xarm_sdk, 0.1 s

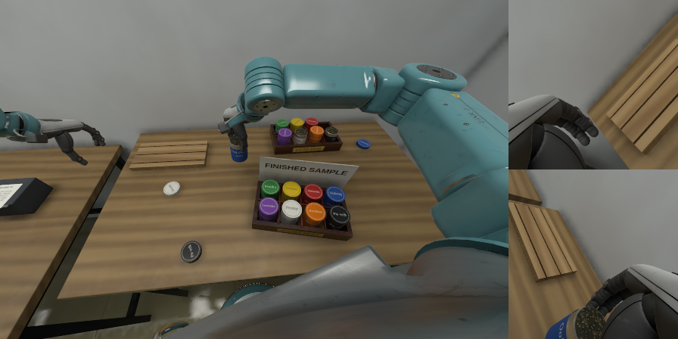R 506 -109 178, -1 0 -100, 98 19 -1, 46, tips 15 15 124, 21 76 126, 4 77 126. L 657 316 142, 0 0 -100, -92 38 0, 65, tips 15 -7 125, 22 -87 125, 4 -86 125. Base. Head -20 51. Camera 140 -26 514, 58 -21 -78, -35 -94 0
right.set_servo_cartesian([506.2, -109.1, 177.7, -179.4, 0.1, 100.7])
right.set_gripper_position(408)
right.move_thumb(15.2, 15.4, 124.3)
right.move_index(20.8, 76.5, 125.7)
right.move_middle(4.4, 76.7, 125.7)
left.set_servo_cartesian([657.3, 315.6, 142.3, 179.9, -0.3, -112.4])
left.set_gripper_position(571)
left.move_thumb(15.3, -6.8, 124.6)
left.move_index(21.6, -86.7, 125.5)
left.move_middle(4.2, -86.0, 125.3)
base.move(0.0, 0.0, 0.0)
head.move(-20.2, 51.5)

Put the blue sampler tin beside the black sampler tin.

right.set_servo_cartesian([520.0, -164.4, 178.7, -179.2, 0.5, 91.2])
right.set_gripper_position(276)
right.move_thumb(15.2, 22.4, 123.3)
right.move_index(20.5, 70.9, 125.1)
right.move_middle(4.1, 73.3, 124.5)
left.set_servo_cartesian([657.3, 315.5, 143.4, 180.0, -0.2, -112.4])
left.set_gripper_position(573)
left.move_thumb(15.3, -6.9, 124.6)
left.move_middle(4.3, -86.1, 125.3)
